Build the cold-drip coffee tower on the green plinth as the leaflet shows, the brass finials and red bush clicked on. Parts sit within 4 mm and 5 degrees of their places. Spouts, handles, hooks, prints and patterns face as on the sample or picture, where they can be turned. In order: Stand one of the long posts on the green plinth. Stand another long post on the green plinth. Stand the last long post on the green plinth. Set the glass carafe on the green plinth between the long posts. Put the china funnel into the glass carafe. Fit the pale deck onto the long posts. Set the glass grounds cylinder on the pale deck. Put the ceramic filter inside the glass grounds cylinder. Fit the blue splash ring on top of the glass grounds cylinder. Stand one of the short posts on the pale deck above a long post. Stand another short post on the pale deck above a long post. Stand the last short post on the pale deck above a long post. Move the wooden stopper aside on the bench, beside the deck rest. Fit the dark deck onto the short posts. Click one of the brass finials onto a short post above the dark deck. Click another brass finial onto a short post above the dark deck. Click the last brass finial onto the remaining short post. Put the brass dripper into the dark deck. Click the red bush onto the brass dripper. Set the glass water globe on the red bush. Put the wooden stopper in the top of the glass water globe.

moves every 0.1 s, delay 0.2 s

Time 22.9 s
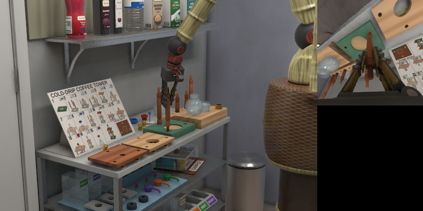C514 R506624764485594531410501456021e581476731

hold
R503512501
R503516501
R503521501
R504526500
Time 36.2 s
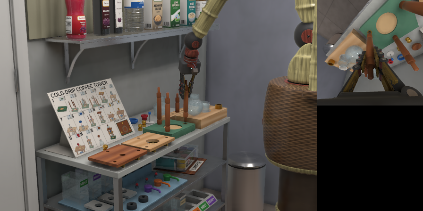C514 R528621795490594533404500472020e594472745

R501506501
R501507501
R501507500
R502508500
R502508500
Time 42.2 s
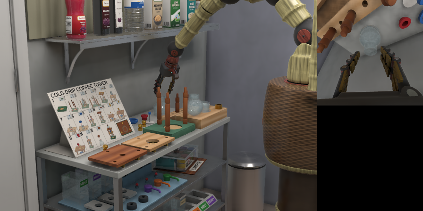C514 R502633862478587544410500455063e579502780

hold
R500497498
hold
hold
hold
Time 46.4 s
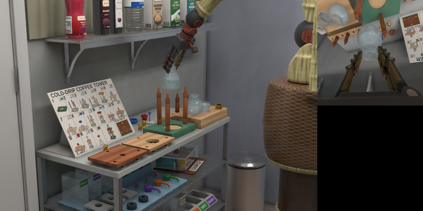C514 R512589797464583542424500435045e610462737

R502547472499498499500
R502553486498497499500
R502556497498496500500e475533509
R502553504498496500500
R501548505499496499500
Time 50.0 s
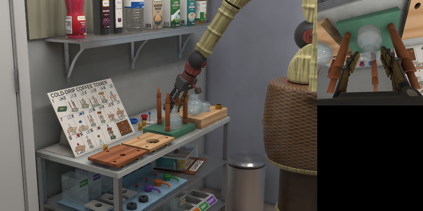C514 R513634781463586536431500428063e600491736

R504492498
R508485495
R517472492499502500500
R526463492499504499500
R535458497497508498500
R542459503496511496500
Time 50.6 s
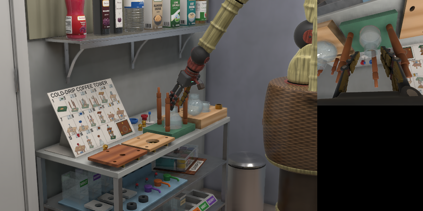C514 R517627778463586536429499429063e604487735

R545463513494513494500
R543467523493513493509
R534476535491510493500
R524484544491507493500
R513493552491503493500
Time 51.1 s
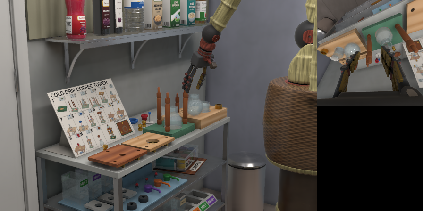C514 R537608784476591534418499443063e612464735

R506499555492499494500
R503505557493496495500
R505509557494494495500
R508512557495493496500
R511515556496492496500
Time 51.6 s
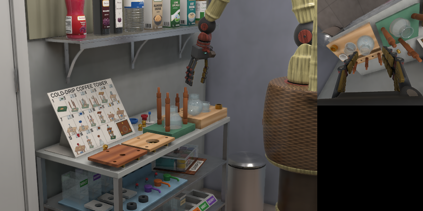C514 R542608810486597520418499443072e604456755

R515517554496492496500
R517519552497491496500
R518521551497491497500
R517523550497491497500
R517526548497491496500
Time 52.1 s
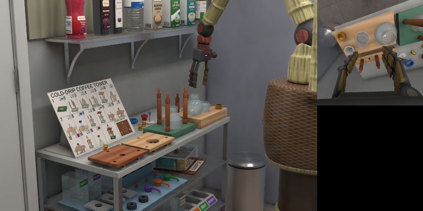C514 R548617839491599509427500432072e601468776

R516530545498490496500
R515534538498490496500
R514537528498490496500
R511532516499492496500
R507522506500495498500
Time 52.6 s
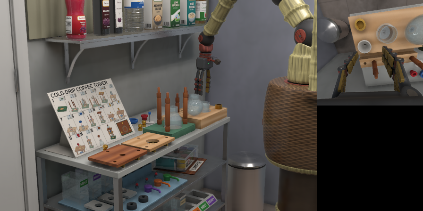C514 R557633862497600501439499421072e600486796

R503509500501498499500
R502502498
hold
hold
hold
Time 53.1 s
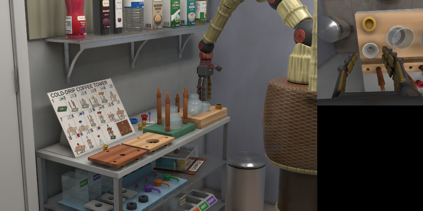C514 R559642865500600500444500417072e599496802

hold
R500497498
R499497497
hold
hold
hold
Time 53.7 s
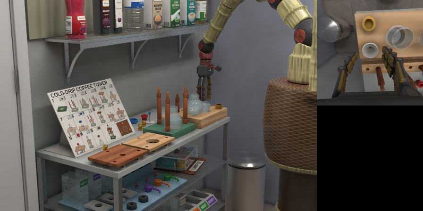C514 R559642864500600500444500417072e599496802

R501505499
R502511499
R502515498
R500513499500500500478
R500509498
R500503499
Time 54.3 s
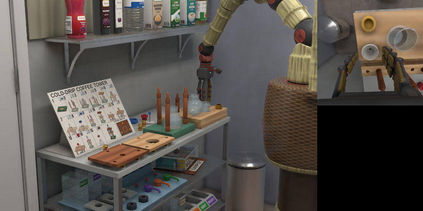C514 R559646864500600500444500417072e598499803

hold
R501498499
hold
hold
Re496501503
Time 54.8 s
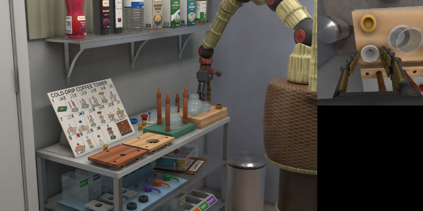C514 R559649864500600500444500417060e598501804

hold
hold
hold
hold
R501492498
R500485498
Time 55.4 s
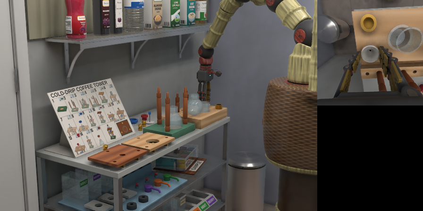C514 R559649864500600500444500417053e597501804

R499474498
R497467495
R490461486
R483461474
R477464465
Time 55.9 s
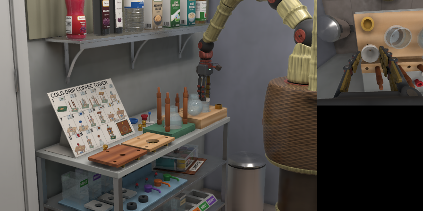C514 R558639863500600500444500417053e599494801

R474468461
R472472459
R471475459
R470478457
R470481456
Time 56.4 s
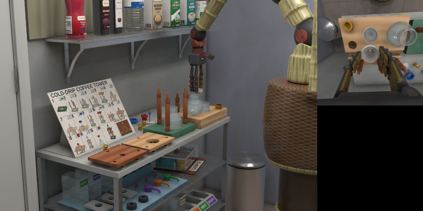C514 R545623845500600501444501417053e595480788

R469483456500500501500
R468486456
R468489455
R470492454
R473496452
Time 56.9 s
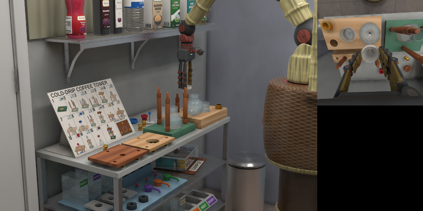C514 R529615824500600501444501417053e589473774

R475499450
R479503449
R483507449
R490511452499500500500
R494513458
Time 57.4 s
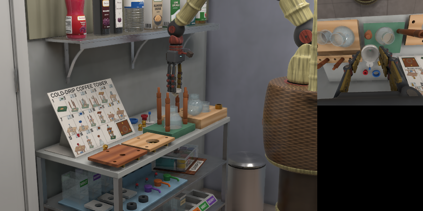C514 R516615799500600501444501417053e582471761

R498511470
R500507481499500500500
R501502492
hold
hold
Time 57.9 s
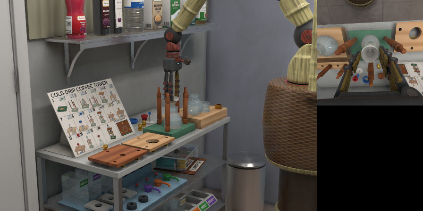C514 R513621782500600501444501417053e578472753

hold
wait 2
R502498501
R502498502
hold
hold
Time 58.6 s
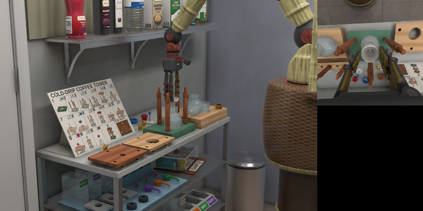C514 R513621782500600500444500417053e577472753

hold
R502500500
R502501499
R502503499
R501505500
R501508501
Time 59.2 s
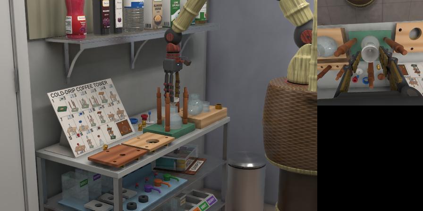C514 R513622782500600500444500417053e577473753

R501509501
R501509500
R502509500
R502507500
R502503500
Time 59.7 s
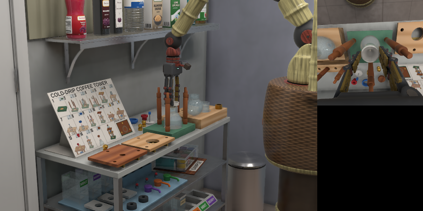C514 R513627782500600500444500417053e575475754

R501500501
hold
hold
R501498500
R501498500500500500518
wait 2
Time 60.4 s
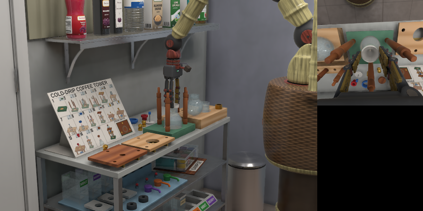C514 R513629782500600500444500417053e574477754

hold
hold
hold
hold
hold
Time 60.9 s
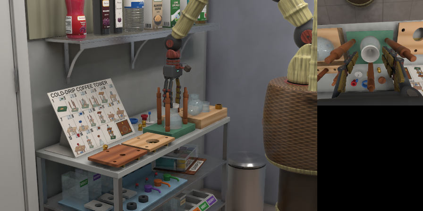C514 R513629782500600500444500417072e574477754

R501492500
R502484500
R503472500500497500500
R506466500499494500500
R507467499499490500500
R510475497499486499500
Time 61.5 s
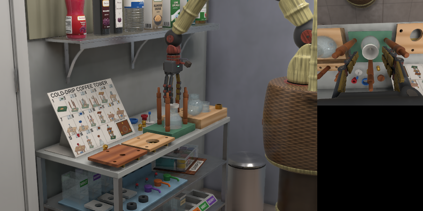C514 R513621782500600500447500415072e577473753

R511485494500483499500
R510491491500481499500
R510498484500480499500
R509501478500480499471
R507504472500480499500
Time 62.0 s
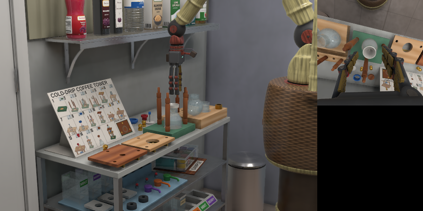C514 R518612779501600500472500404072e583466750

R504506467500481499500
R500509463500481500500
R498512462499481500500
R496515463499480500500
R493516465499480500500
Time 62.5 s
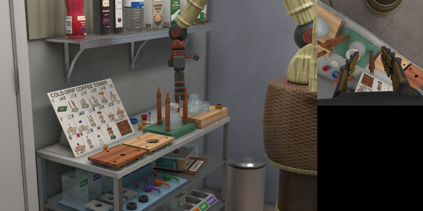C514 R519616763502600501506501400061e582465742

R490517468500480501500
R488518471499481501500
R487521473499481501500
R485522475499481501500
R484524476500480501500
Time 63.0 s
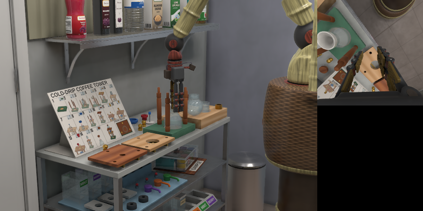C514 R514626745502600502540500408043e575470734

R483525476499480501500
R482526476499481501500
R481527476499481502500
R482527477499482502500
R485525480499484502500
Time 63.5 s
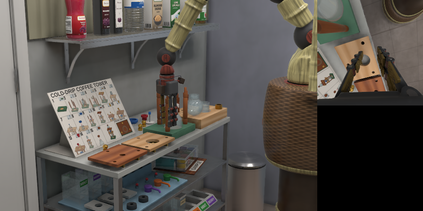C514 R504640733501600502569500427043e565481728

R489517486499488501500
R493510491499492501500
R497503496499496501500
hold
hold
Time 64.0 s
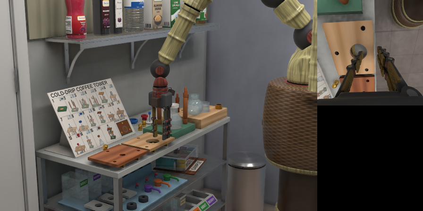C514 R498650725500600501583500444043e557492723

hold
R501502500
R501507500
R502514500
R501517500
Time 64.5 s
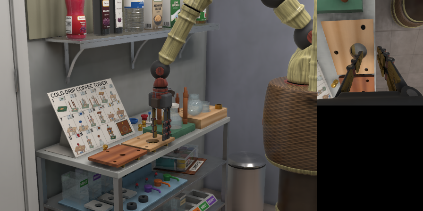C514 R498651724500600500583500445043e557493723

R502515500
R501510500
R501504501
hold
hold
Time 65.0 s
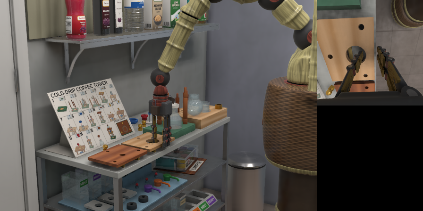C514 R498659724500600500583500445043e554499723

R501498500500500500473
hold
hold
hold
hold
hold
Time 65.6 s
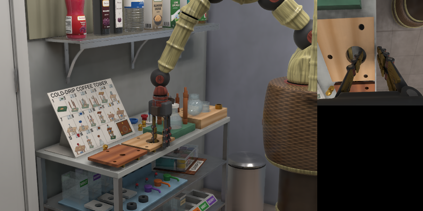C514 R498659724500600500583500445043e554499723

hold
hold
hold
hold
hold
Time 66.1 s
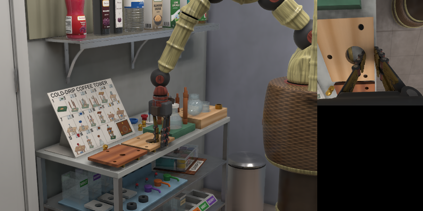C514 R498659724500600500583500445023e554499723

R501498500500500500490
Re493500501
hold
hold
hold
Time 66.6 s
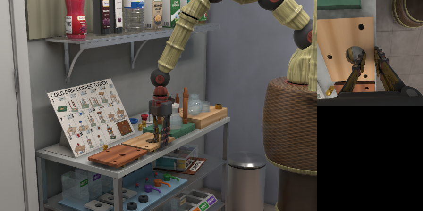C514 R498659724500600500583500445023e554499723

hold
hold
R502492501
R502484501
R501470501
R502458501
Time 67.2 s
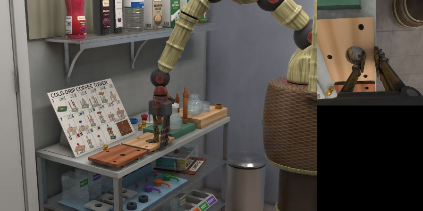C514 R498658724500600500583500445023e554498723

R503448502
R504444503500499500500
R504443504
R504443504500499500500
R504444507501499500500
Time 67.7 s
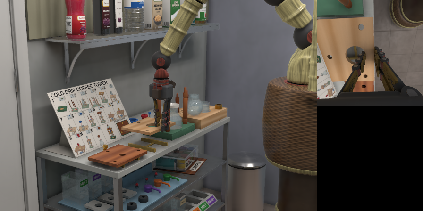C514 R499638725500600500583500445023e562483723

R506445511
R509450520
R513456530
R518468540
R521478546500501500500
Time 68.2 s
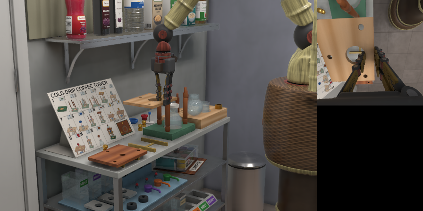C514 R501611730500600501584501446023e576466725

R523488549
R523494550501501500500
R522500551501501500500
R522504550501502500500
R520507546
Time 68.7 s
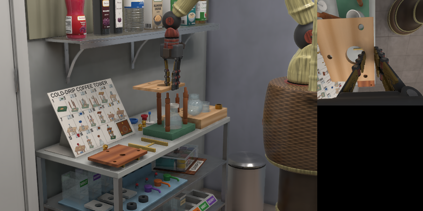C514 R511602752500600500584500445023e586459735

R518507541
R513506530501501500500
R508503519
R504501509
Re495499503
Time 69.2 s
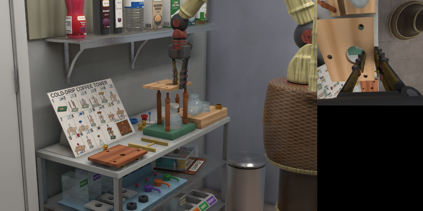C514 R520606774500600500582500443023e588460746

R501498500
hold
hold
R501501500501500501500
R500505501
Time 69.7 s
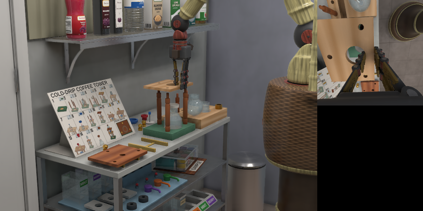C514 R521606776501600500582500443023e588460747

R501507500
R501506501500500501500
R501505500
R501505501
R501503500
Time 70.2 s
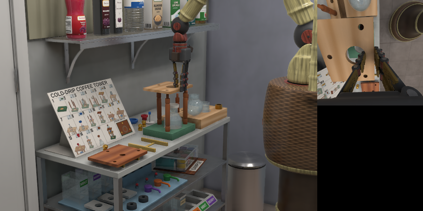C514 R520609776500600501582500443023e586462748

hold
hold
hold
R502502501
R502507501
R501510500
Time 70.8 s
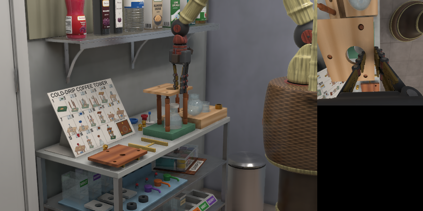C514 R520611776500600501582500443023e585463748

R501509500
R501504500
hold
hold
hold
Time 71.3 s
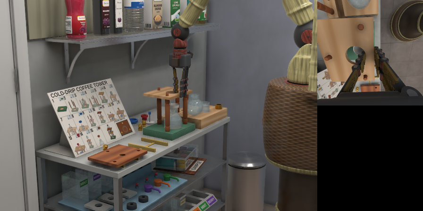C514 R520616776500600501582501443023e583465749

hold
R501499501500500500519
hold
hold
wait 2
R502498500
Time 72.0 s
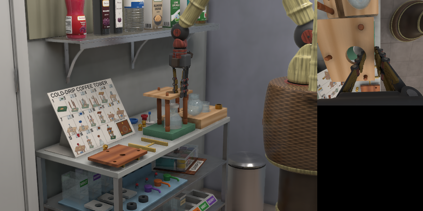C514 R520616777500600501582500443031e583465749

hold
hold
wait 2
R501492500
R502486501
R503479504
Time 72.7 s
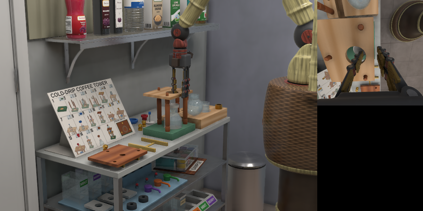C514 R520616776500600501582501443042e583465749

R506479509500502500500
R510481523499505501500
R517488536499508501500
R522494546499511501500
R526498548499512501532
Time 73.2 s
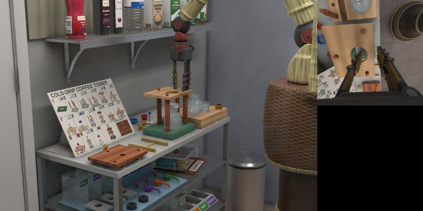C514 R522608780499600501580501440042e588461749

R529502547499513501500
R530506546499513501500
R531511545500513500500
R530516544501514499500
R529521542501514499500
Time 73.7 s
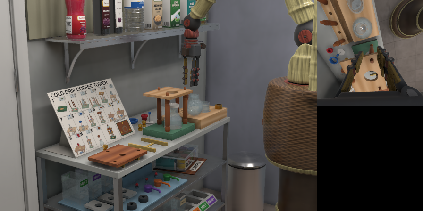C514 R535608804497600498566501425043e595462762

R526525540501514499500
R524529539501514499500
R522531538502514498500
R519531536502514498500
R514528531502512499500
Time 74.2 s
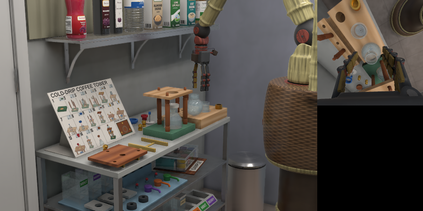C514 R549620826498600499546500411074e597470777

R509521522501509499500
R505512513501505500500
R502504506501503500500
R501500501
hold
